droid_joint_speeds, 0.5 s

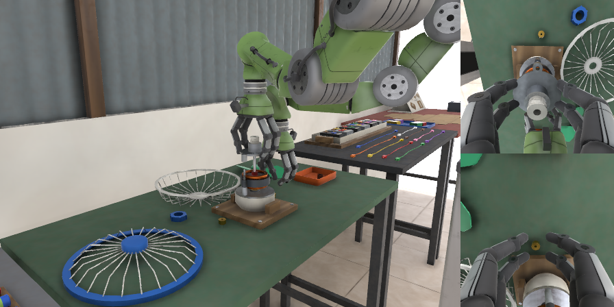R joints -11 -16 38 69 144 111 -25, 430 -130 816, 0 0 -100, -100 0 0, 28, tips 18 -22 146, 18 22 147, -18 21 147, -18 -22 147. L joints -30 -18 54 71 128 137 -22, 412 7 932, 0 0 -100, 100 -2 0, 59, tips 19 37 146, 18 -38 146, -18 -37 146, -18 37 146. Torso joints 816. Base. Camera -145 733 1143, 65 -73 -23, -75 -66 -1

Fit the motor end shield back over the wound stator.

[0.00, 0.00, 0.00, 0.00, 0.00, 0.00, 0.00, 0.78, 0.000, 0.000, 0.000, 0.000, 0.000, 0.000, 0.000, 0.000, 0.000, 0.000, 0.000, 0.000, 0.00, 0.05, -0.16, 0.01, 0.12, -0.18, 0.13, 0.64, 0.000, 0.000, 0.000, 0.000, 0.000, 0.000, 0.000, 0.000, 0.000, 0.000, 0.000, 0.000, 0.000, 0.000, 0.000, 0.000]
